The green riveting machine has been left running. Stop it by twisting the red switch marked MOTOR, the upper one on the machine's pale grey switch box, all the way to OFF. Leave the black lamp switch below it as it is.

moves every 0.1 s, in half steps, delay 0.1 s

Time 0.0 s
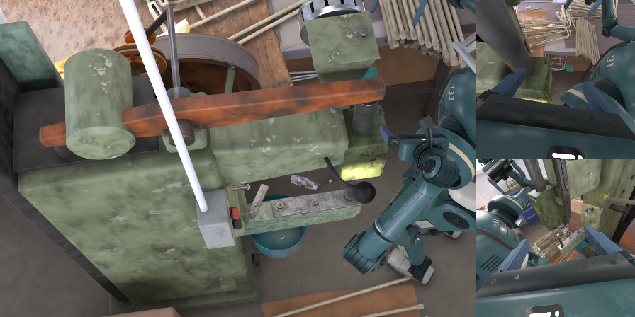C565 R573899532461534414410505543110e634943585 L571886442480557579597521510110e543913371

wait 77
L482480495495494504486
L462458487488488510472
L443440479484480514500
L432432475483474516470
L424432473481470515500
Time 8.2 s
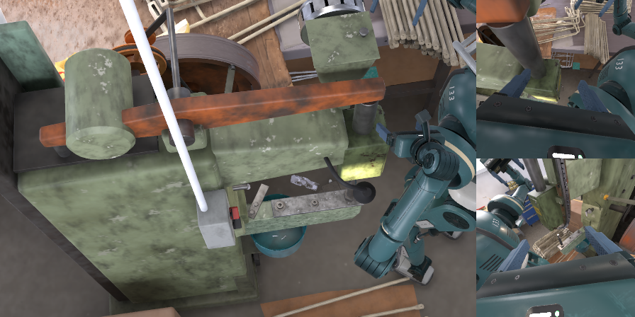C565 R573899532461534414410505543110e634943585 L564879440470562573595527516089e551905366

L425438472484468514474
L425450470485468510500
L422458468486466509482
L422472468489466508500e531464501
L422486468490464506500e536472496
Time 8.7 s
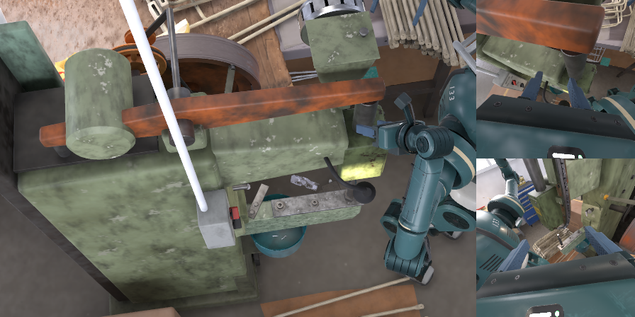C565 R573899532461534414410505543110e634943585 L544864432446567550584540536045e565888362

L421502465494464503500e542480493
L418518463495464502500e546486490
L416538462495466502500e528502490
L416554462495470502500e496524491
L422566468498476504500e478544491
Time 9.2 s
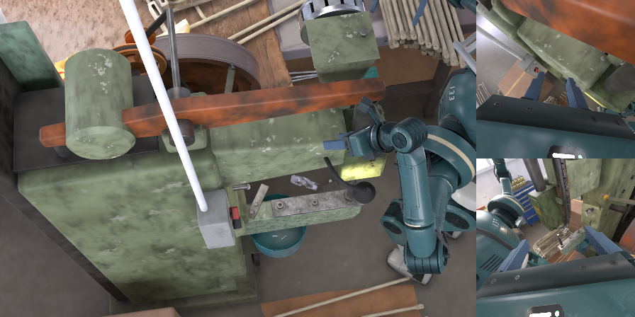C565 R573899532461534414410505543110e634943585 L522866423432569525568546558044e574884360

L426574473498480504500e489546487
L433578476500484504500e496548486
L437582478500486504500e504548484
L440584482502490505500
L441586483502494505500
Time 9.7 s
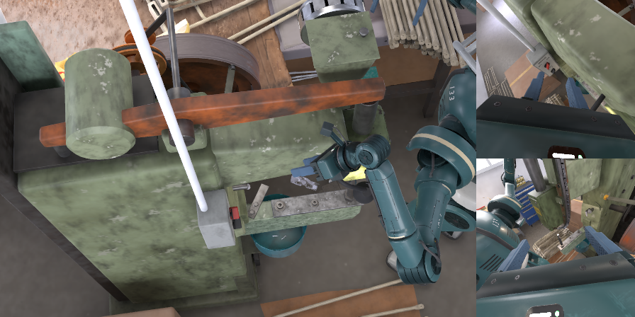C565 R573899532461534414410505543110e634943585 L503885414427567511555548568044e572896357

L445584485502496505500
L448586484501496507500
L448586486503498508500
L449586489503500511500
L449586489503500511500
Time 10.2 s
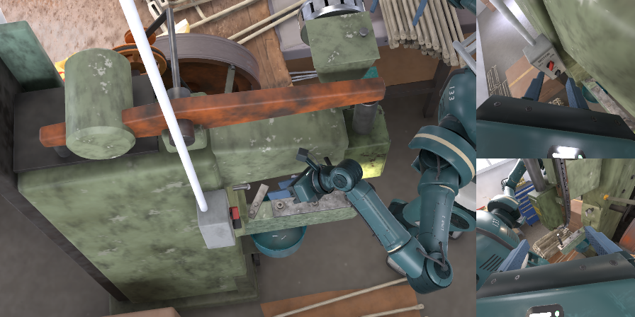C565 R573899532461534414410505543110e634943585 L488908409423563508548551571044e579901354

L451584490503502511500
L455576492503504511500
L463564494504504509500
L472548497503502506500
L480534499502502505500
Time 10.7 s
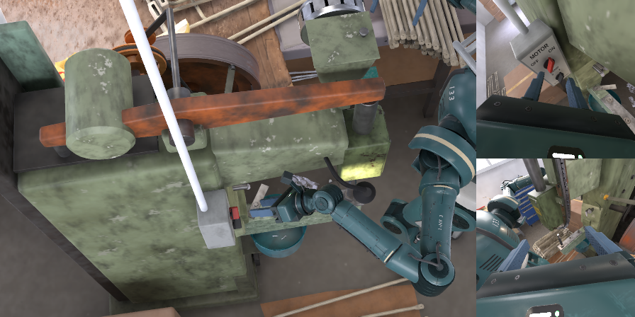C565 R573899532461534414410505543110e634943585 L475929405417555510544554571044e580903354

L489518499
hold
hold
hold
hold
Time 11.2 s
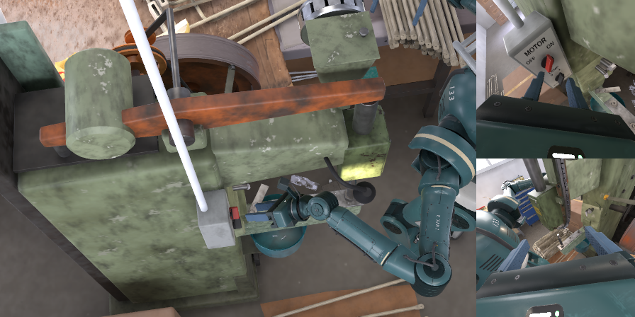C565 R573899532461534414410505543110e634943585 L472933404416553511544555571044e579903354

hold
hold
hold
hold
hold
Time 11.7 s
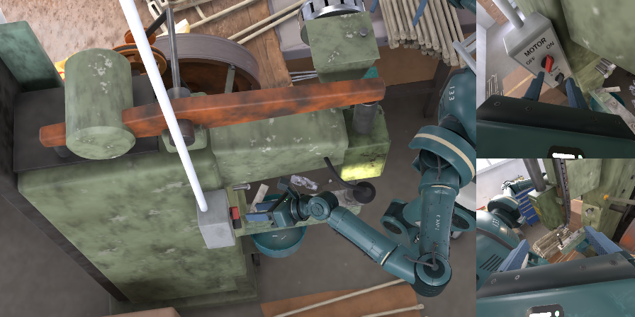C565 R573899532461534414410505543110e634943585 L472933405416553511544555571044e579903354

hold
hold
hold
hold
L491500500501496507484
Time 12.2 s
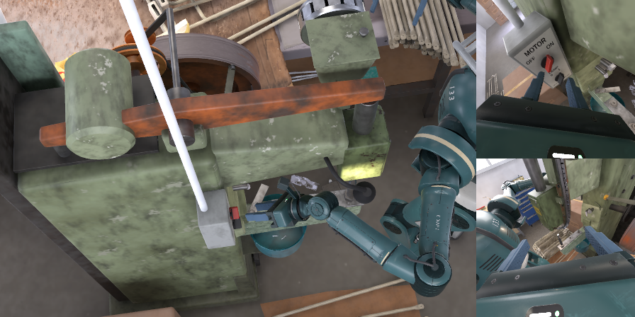C565 R573899532461534414410505543110e634943585 L472933405416553511544555571044e579903354

L482500500502492513500
L472502501502490517500
L468502501501490519500
L466504500501492514500
L468506501502494510500
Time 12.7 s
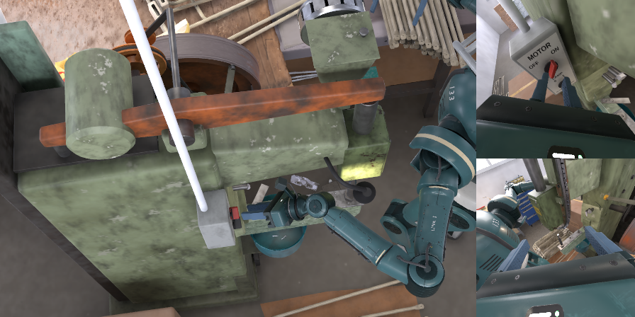C565 R573899532461534414410505543110e634943585 L467933405410543506533558574028e575907354

L475506500501496507500
L487504500
L494502499
hold
hold
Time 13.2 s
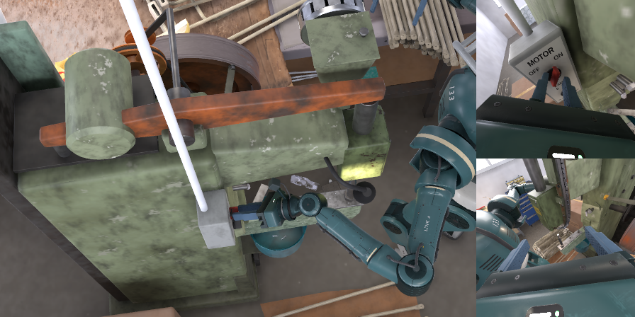C565 R573899532461534414410505543110e634943585 L462935405407538503527560576028e571909356

L500500500500500500472
hold
L500500500
hold
hold
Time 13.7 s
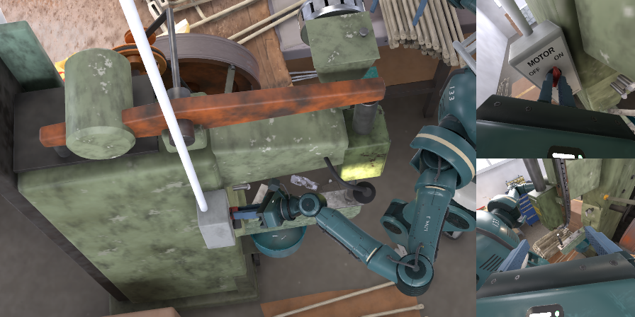C565 R573899532461534414410505543110e634943585 L462935404407537503527560576012e571909356

hold
hold
hold
hold
L500502500526490498500
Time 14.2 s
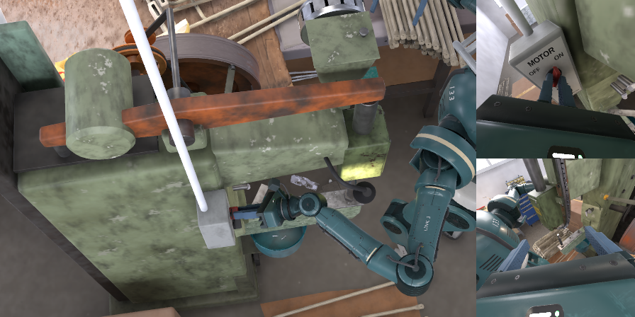C565 R573899532461534414410505543110e634943585 L462935404407537503526560576012e571909356

L500502500553480494500
L500500500572472493500
L499500502580468494500
L497498501584464495500e500534500
L497498501587464494500
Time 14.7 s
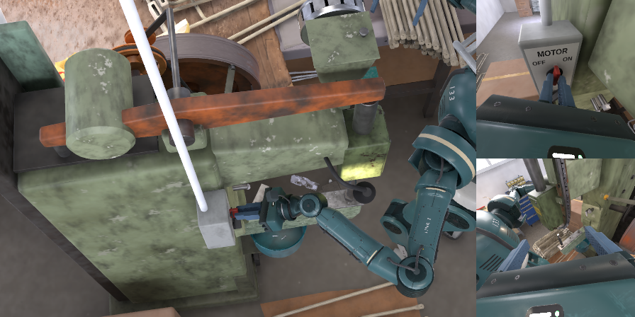C565 R573899532461534414410505543110e634943585 L462935404407538503510516598011e571914355

L496498500590464496500
L496498498588464496500
L496498498574470496500
L499498497558476497500
L499498497533484497500
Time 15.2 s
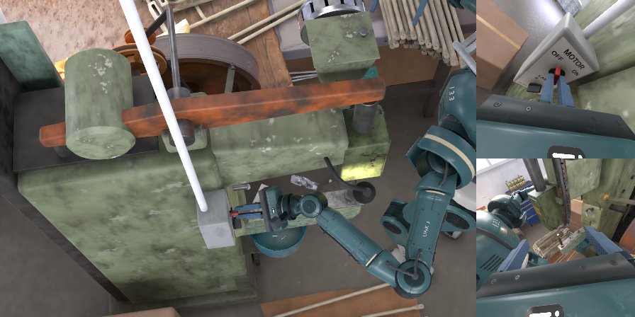C565 R573899532461534414410505543110e634943585 L462935405407538504480443580009e571921356

hold
L499498497
hold
hold
L499498497503498499511
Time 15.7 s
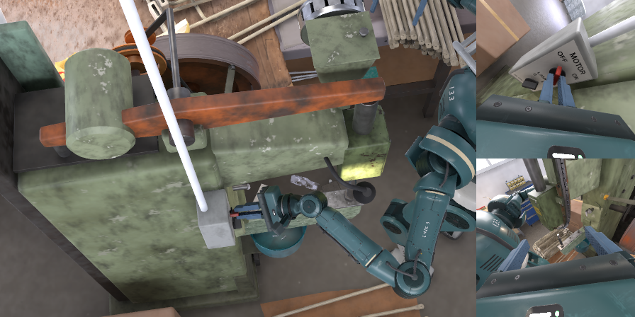C565 R573899532461534414410505543110e634943585 L462935405408538503475434571011e571922356

hold
hold
L500500500502500501500
L502498501502500501519
L515494497502502496500
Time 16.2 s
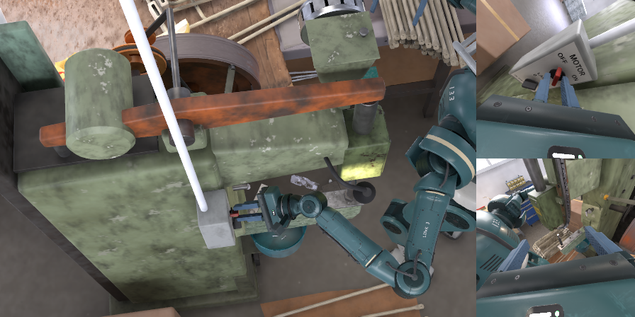C565 R573899532461534414410505543110e634943585 L462935404408538503475433570022e571922356

L531486492503502490528
L552476487504504484500e540508489
L566470483505506482527
L570468478506506480500
L569470475506506480540
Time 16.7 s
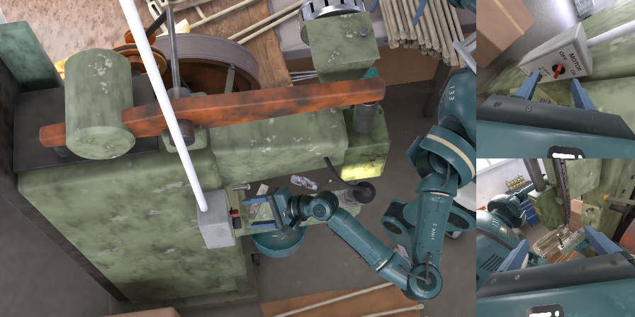C565 R573899532461534414410505543110e634943585 L472930402412546507470433568066e579923354

L559474479505506482535
L545480483505506487500
L525488491
hold
L500500500499500497500
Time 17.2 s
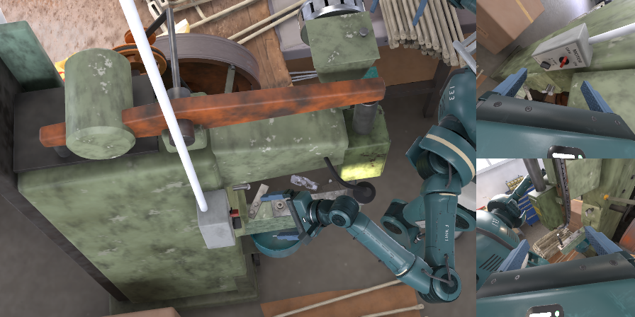C565 R573899532461534414410505543110e634943585 L486924397419557514465434566110e588924353

hold
L500500500500500500500
hold
hold
hold
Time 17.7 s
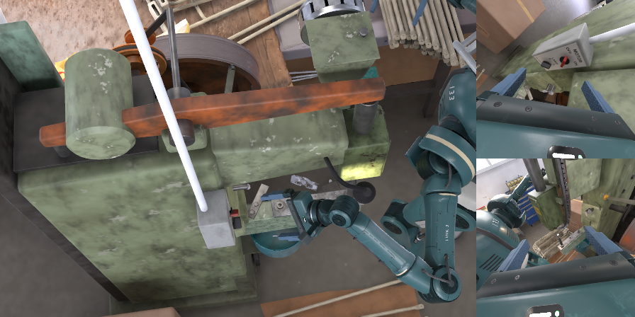C565 R573899532461534414410505543110e634943585 L486924397419557514464434567110e588923353

hold
hold
hold
hold
hold
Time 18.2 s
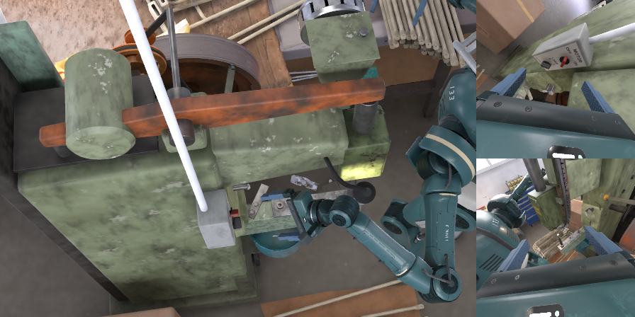C565 R573899532461534414410505543110e634943585 L486924397419557514465434567110e588923353

hold
hold
hold
hold
hold
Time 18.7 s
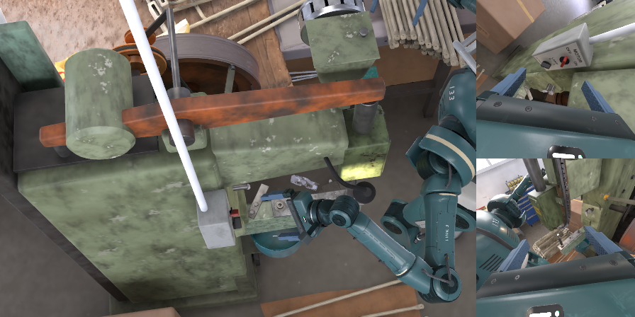C565 R573899532461534414410505543110e634943585 L486924397419557514464434566110e588923353

hold
hold
hold
hold
hold
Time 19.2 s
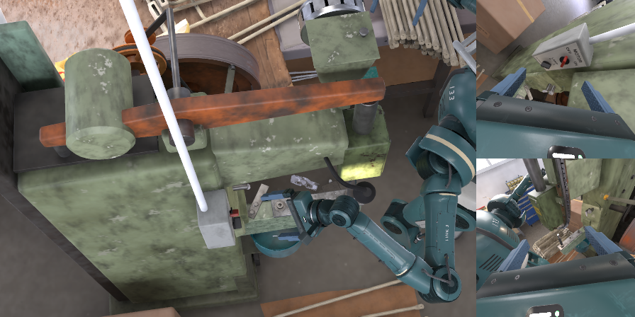C565 R573899532461534414410505543110e634943585 L486924397419557514464434567110e588923353

done
